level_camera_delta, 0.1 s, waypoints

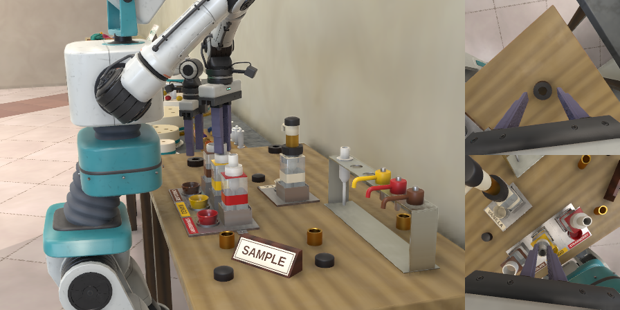R -36 384 1545, 0 100 0, -53 0 -85, 21. L -135 490 1962, 0 100 0, 29 0 96, 76. Base. Camera 1364, -1 25 97, 100 3 0

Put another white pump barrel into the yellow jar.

R500501500500500500515
